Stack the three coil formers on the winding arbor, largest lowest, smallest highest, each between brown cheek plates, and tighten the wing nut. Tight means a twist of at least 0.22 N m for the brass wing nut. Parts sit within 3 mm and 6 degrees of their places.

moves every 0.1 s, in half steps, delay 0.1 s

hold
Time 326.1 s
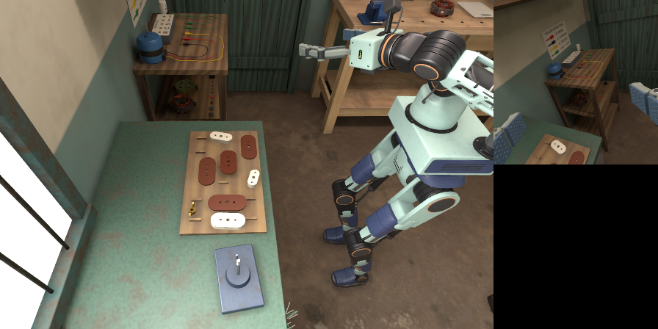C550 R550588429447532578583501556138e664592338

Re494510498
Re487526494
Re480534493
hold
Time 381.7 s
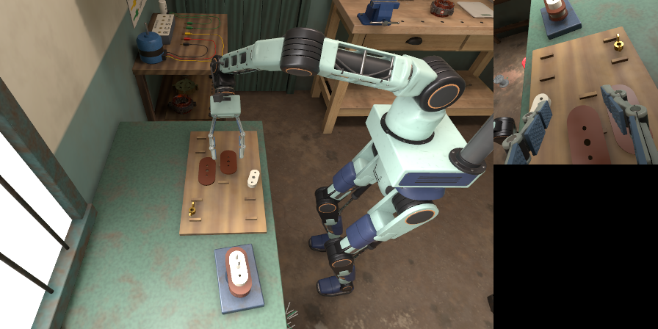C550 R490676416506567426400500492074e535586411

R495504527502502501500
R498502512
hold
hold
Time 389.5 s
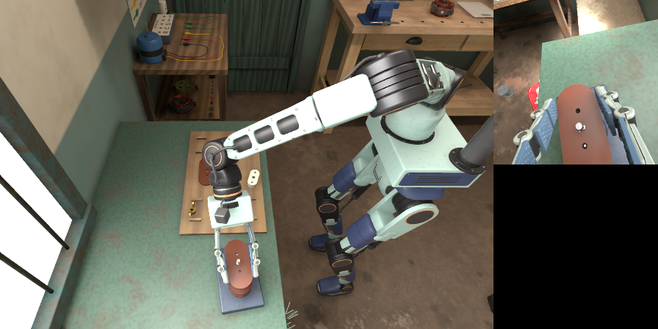C550 R500671317515576436402503481056e563570356

R500518500
R500514500
R500510500
hold
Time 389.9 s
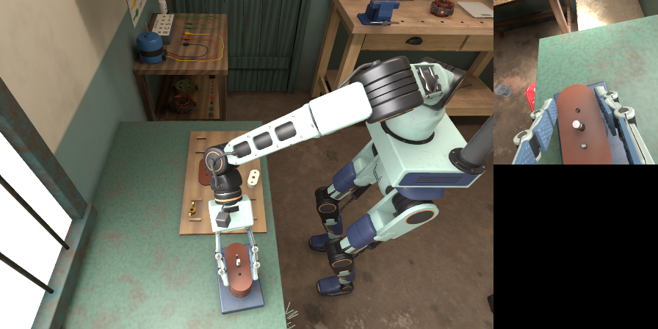C550 R500676317514576436402503481056e562573356

hold
hold
R500500500500500500518
hold
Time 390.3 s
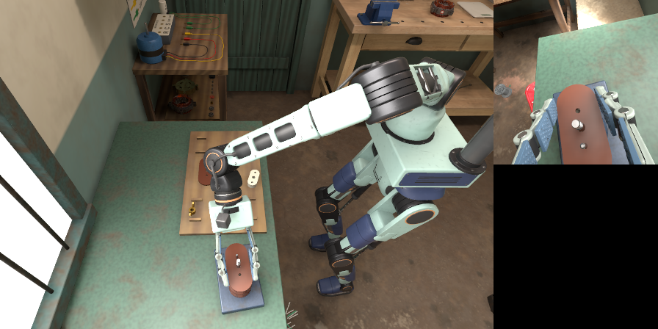C550 R500676317514576436402502481056e562573356

hold
hold
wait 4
R499492507
R497482516
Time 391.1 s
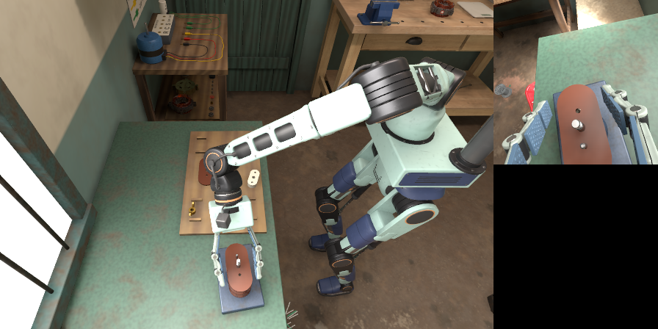C550 R500676317514576436402502481074e562573356

R494468529
R494458545500502500497
R496456567498504499500
R502466588497508497497e496466530
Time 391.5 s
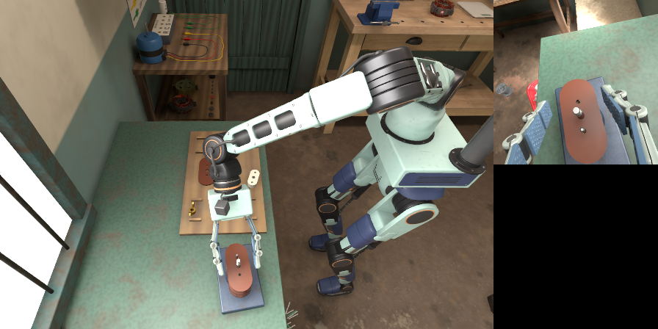C550 R499670324514576436402502482072e562568358

R509488599496512499500e491476529
R515506604494514501497e486482533
R517516605494514501500e479490537
R518518606496514499497e474496541
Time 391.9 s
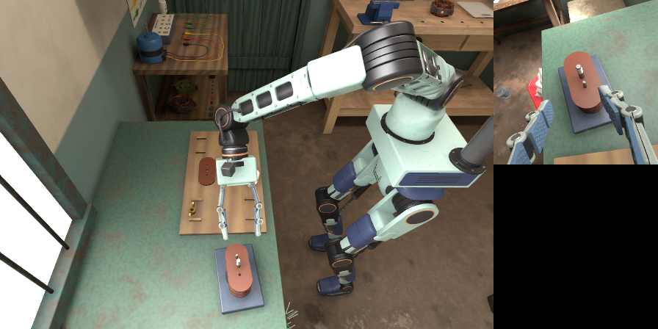C550 R501667345508574433400502490066e561562365

R518518603496514499500e471502541
R517518605496516499497e469506544
R515518604496516499500e468510548
R515518604497516500497e467514553
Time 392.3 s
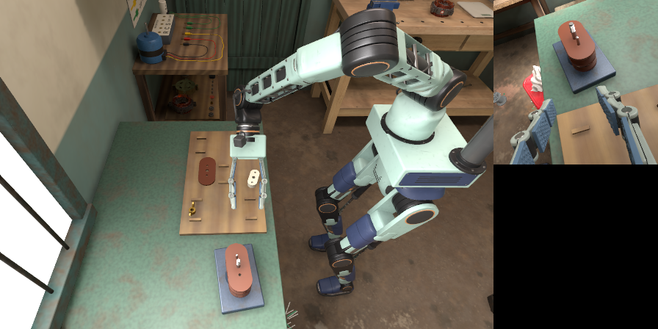C550 R505671368499571429400501502060e554562375

R517518605496514502500e464516559
R517518605496514502497e463522563
R517518602494516501500e465526564
R516518599494516501500e467528568
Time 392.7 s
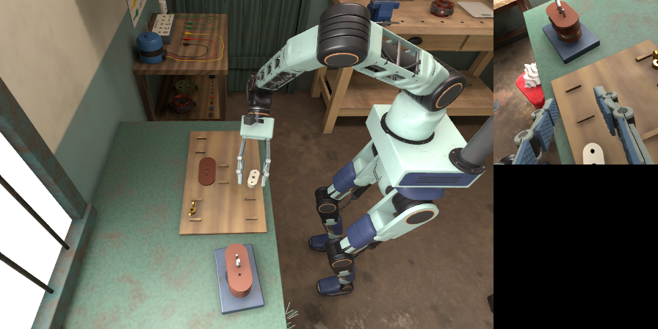C550 R509675392490568428401500514053e547566388

R514516587497512500500e474524559
R511512571499510502500
R507508548499506502500
R504506527500504500497
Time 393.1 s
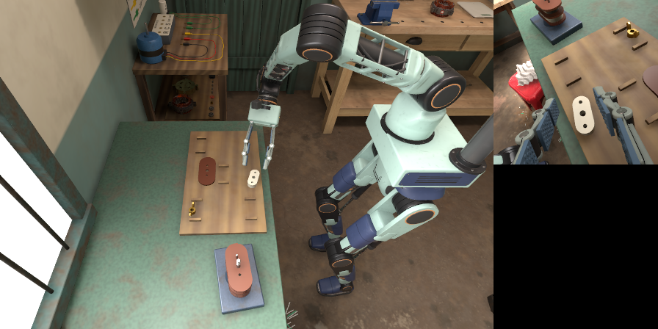C550 R513678411482566427403500524054e541571402

R501504511
R500500503
hold
hold
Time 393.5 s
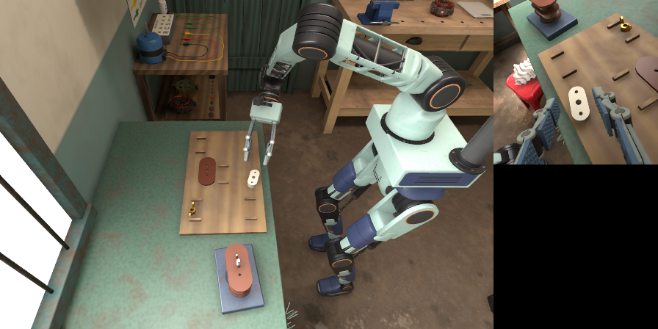C550 R513679415481566427403500526051e540572404

hold
hold
R499506494
R497512487
R495522478
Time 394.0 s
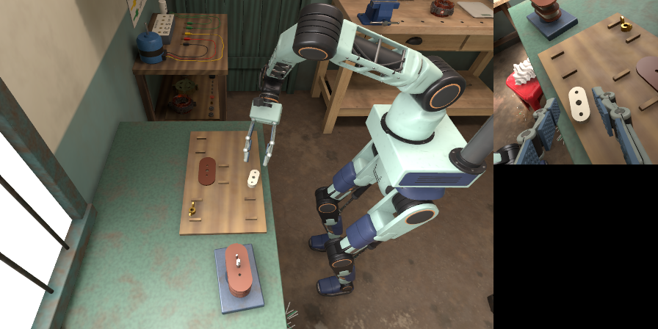C550 R513679414481566427403500526051e540572404

R493532471498500499500
R495540472
R495540481e491530490
R498532490
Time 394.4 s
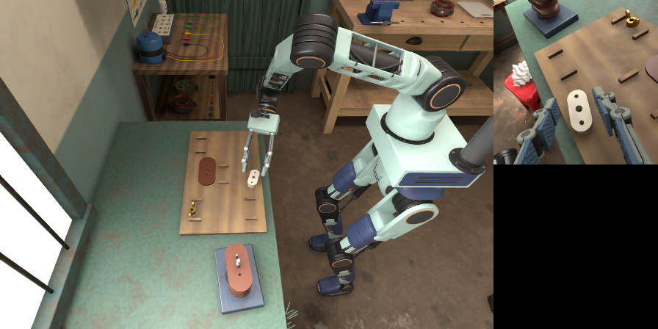C550 R512687408481565426403501525051e539576402

R500522497
hold
hold
R500500500500500500468
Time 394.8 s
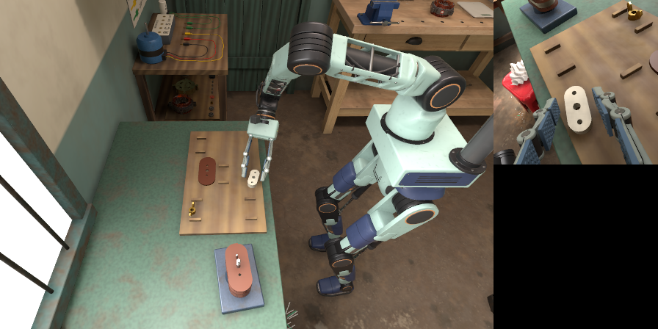C550 R511691408481565426403501525051e537580402

hold
hold
hold
hold
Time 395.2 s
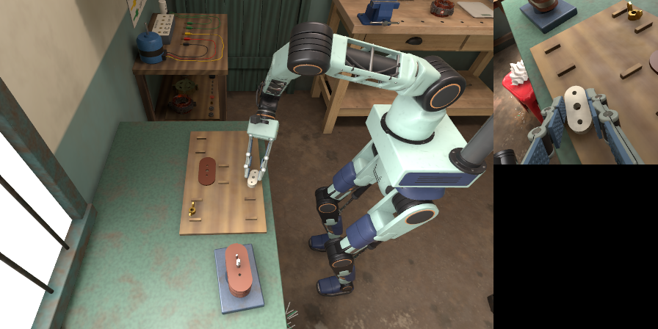C550 R511691408481565426403501525031e537580402

hold
hold
hold
R500492500
R500480500
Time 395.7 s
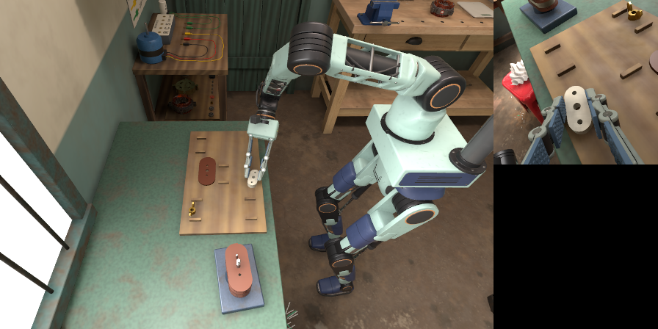C550 R511691408481565426403501525031e537580402

R499464494
R499448489500496500500
R496436473500494500500e524450471
R491432454500490500500e532448459
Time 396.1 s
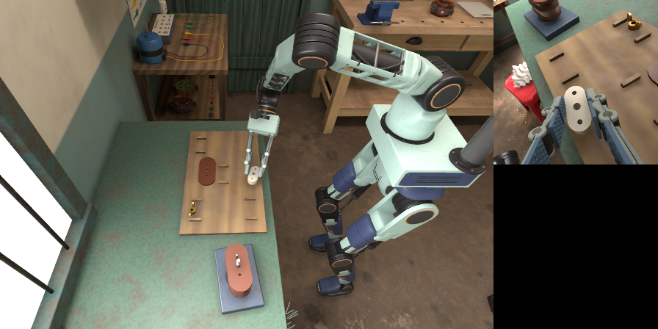C550 R511684406482565426403500525031e540574400

R489444431500486500500e534454453
R489458416498484499500e531466450
R489470407497482500500e528478451
R488480405499482502500e527486452
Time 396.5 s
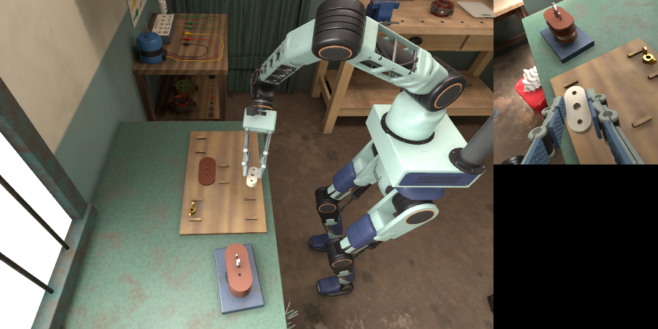C550 R510672395487566426401500517031e547564390

R487484403500482500500
R486482400500482500500
R487482403500482500500
R487482403499482502500e519500461
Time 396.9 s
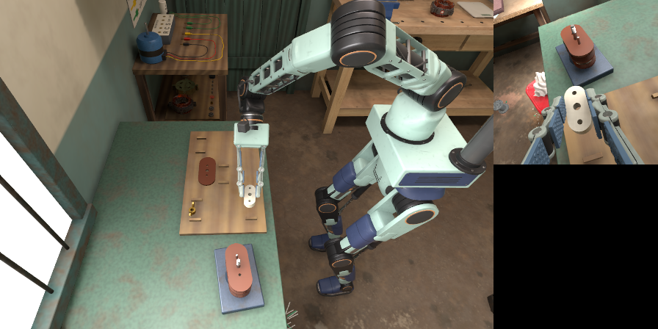C550 R506667371500565424400501501031e553561380

R487484409499484502500e518504463
R488484412498484499500e516506469
R490484424498486499500e510508475
R492488441499490502500
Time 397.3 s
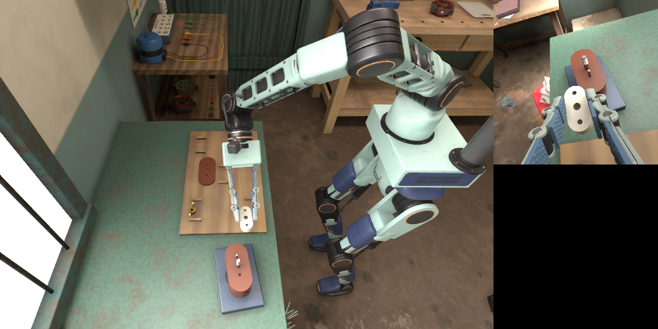C550 R503663350510565425401501487031e557561372

R494494461499494502500
R496496476500496500500
hold
R500498497
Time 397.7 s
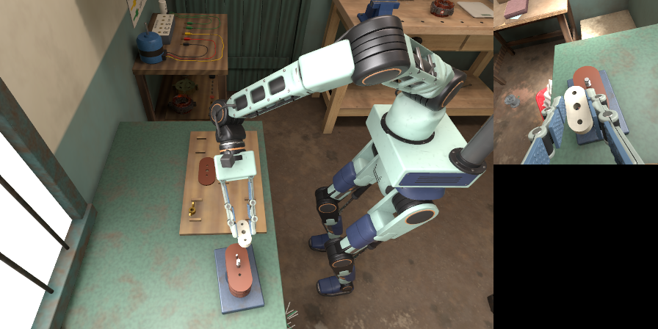C550 R502661341514565426402501482031e558563369

hold
hold
R499500492
R495502481
R492502462
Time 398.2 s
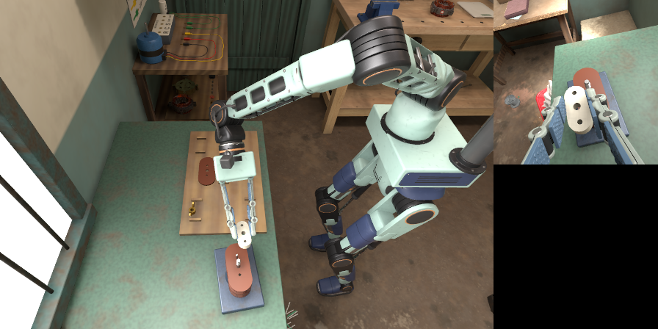C550 R502661339515565426402501481031e558563368

R491502448501500498500
R489504444501502498500
R490508453
R494512469
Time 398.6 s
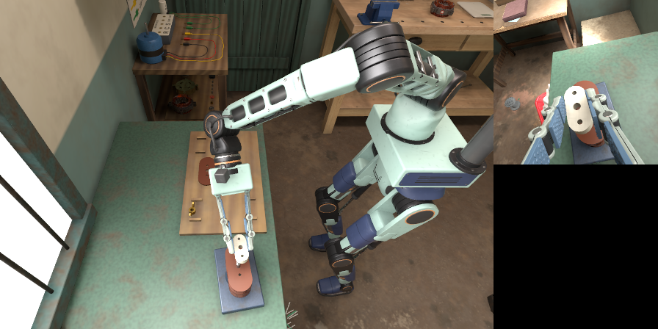C550 R500661329515566426402502481031e559565366

R497516487500500500500
R500514497
R500510500
R502508501
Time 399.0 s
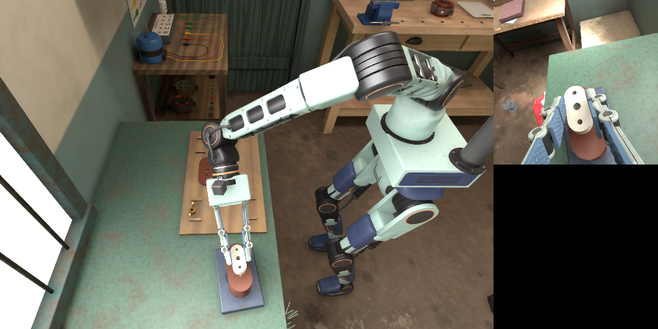C550 R499664325515566426402502482031e558567364

R499506502
R499504502
hold
hold
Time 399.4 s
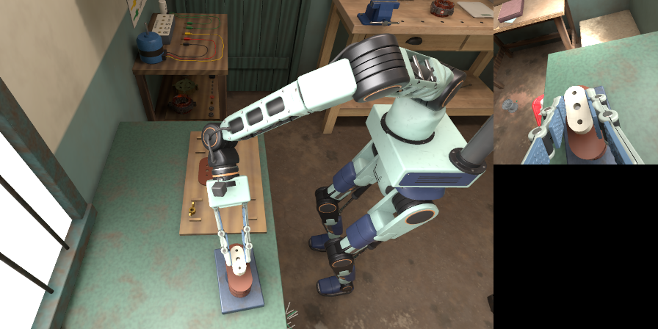C550 R499666325515566426402502482031e558568364

hold
hold
R500504500
R500508500
R500510500
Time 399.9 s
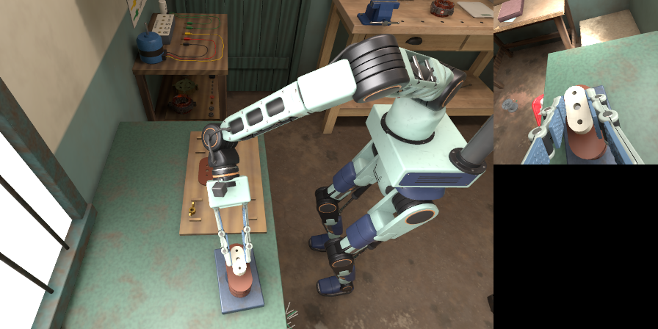C550 R499666325515566426402502482031e558568364

R500510500
R500514500
R500518500
R500520500498500499500e494518495
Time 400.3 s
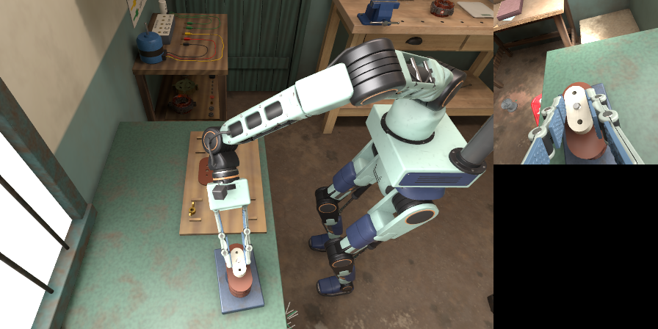C550 R499669325515566426402502482031e557570364

R500518500
R500512500
R502508501
hold
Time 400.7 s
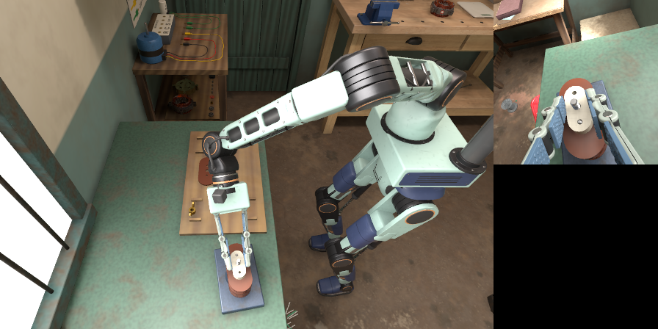C550 R499672325516565426402503482031e555573363

R500502500
hold
hold
R500502500500500500518
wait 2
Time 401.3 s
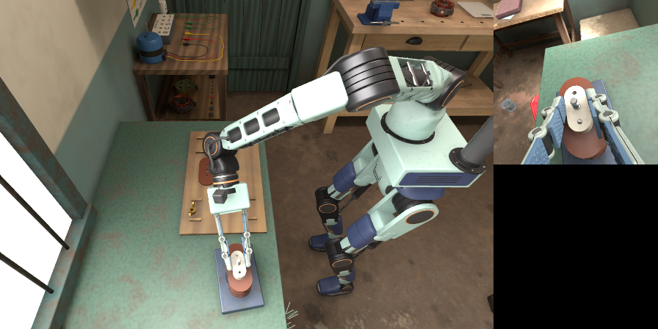C550 R499673325516565426402503482034e555573363

hold
hold
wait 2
R499492507
R496484517
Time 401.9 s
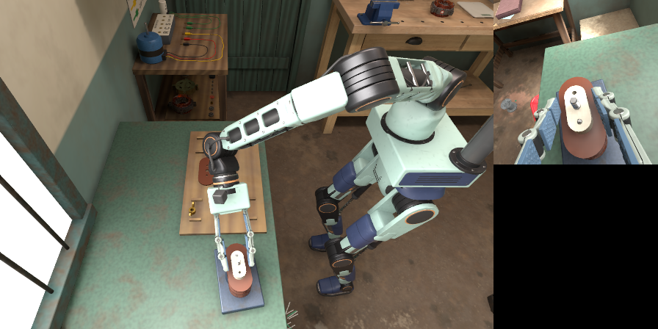C550 R499673325516565426402503482049e555573363

R492474532
R488470549500500500503
R481472570499502502500
R474480588497502500505
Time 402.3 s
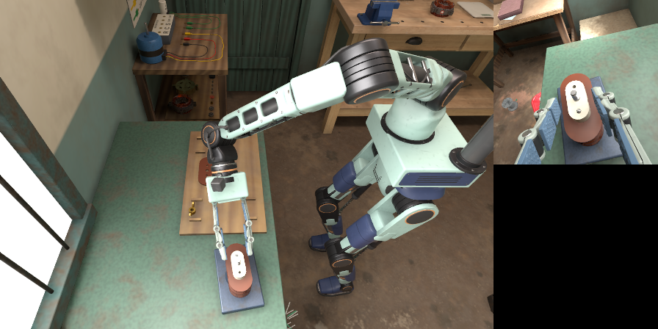C550 R498669330515565426402502482049e555570367

R469496597498502499500e467514546
R468512598498504499504e463526547
R468520601497504500500e461532553
R468518598497504500503e461534556
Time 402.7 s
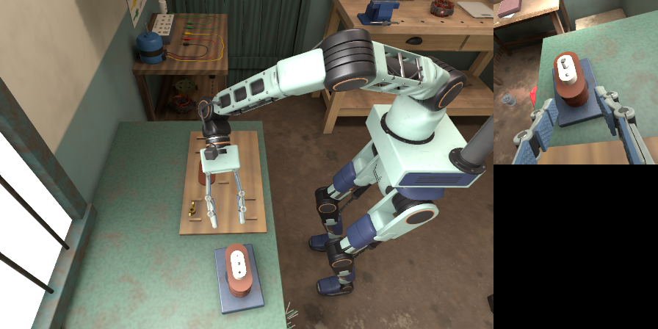C550 R491667353513564425401502484059e548572377

R468520601497504500500
R468520601497506500504
R467520602499506502500
R467518600499504502504
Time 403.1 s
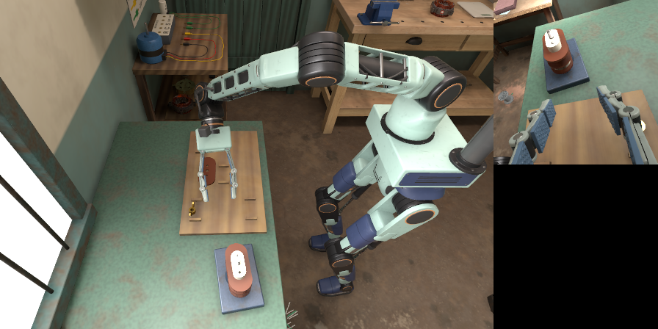C550 R484671375511563423401502487066e540580391

R466520597497504500500
R467522600497506500503
R468520598497506503500
R470518592497506503500
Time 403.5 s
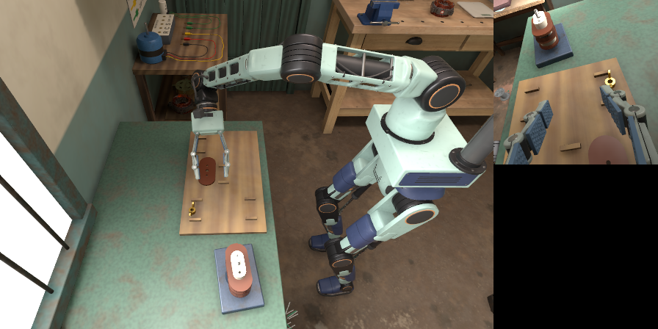C550 R477675398508562422400501490074e534590408

R473516579
R479514563499504502503
R485508543
R491506526
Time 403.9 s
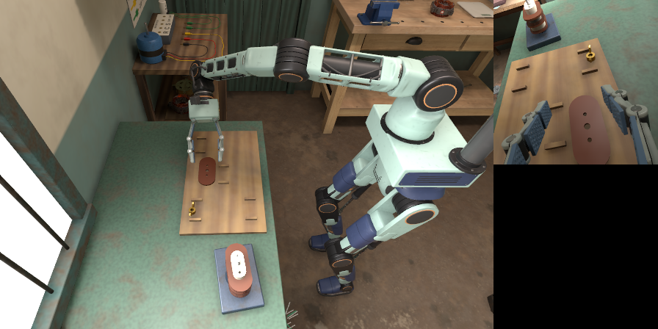C550 R472679416506561421400500493077e534600425

R495502512500502500500
hold
R500500500
hold
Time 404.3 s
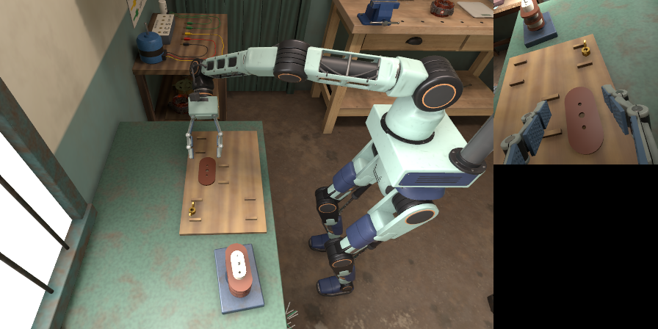C550 R471679419505561421400500494077e534603429

hold
R500506497
R501514493
R502530488499502502500
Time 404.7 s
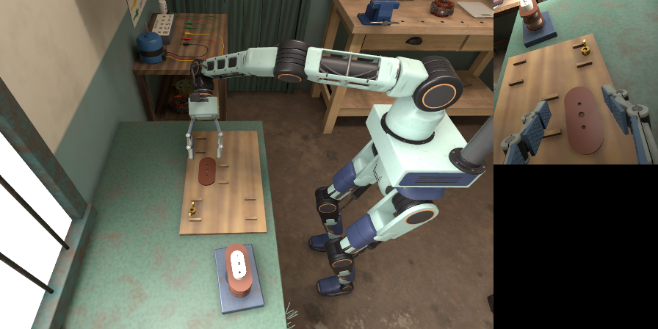C550 R471680419505561421400500494077e534603429

R502540486
R503544487500502500500
R502542491500502500500
R501532496
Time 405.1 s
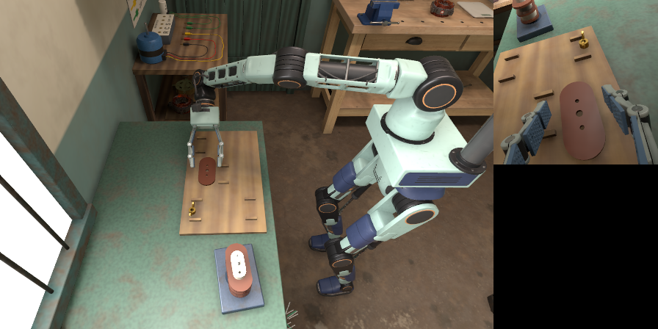C550 R471689416504560420400500495077e534607428

R500522500
hold
hold
R500500500500500500468
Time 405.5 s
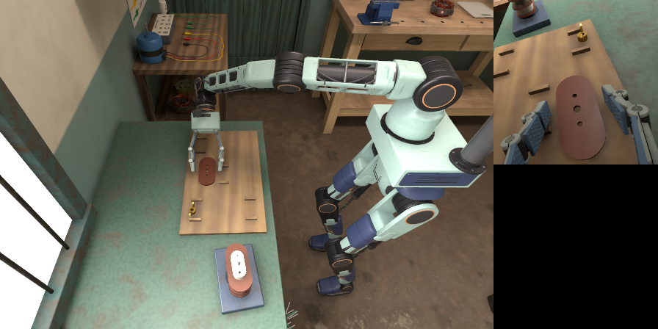C550 R471693416503560420400500496077e534611429

hold
hold
hold
hold
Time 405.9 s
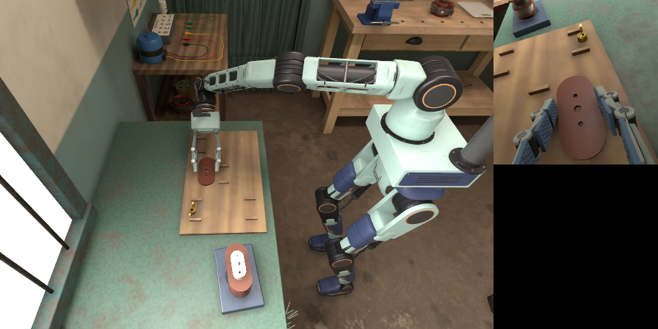C550 R471693416503560420400499496057e534611429

hold
hold
hold
R501494498
R501482498
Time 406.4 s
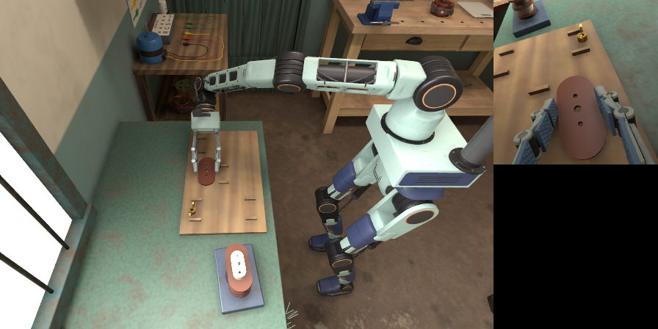C550 R471692416503560420400499496056e534611429

R501462496
R503446490e497456469
R512434473500498500500e497440453
R522430451
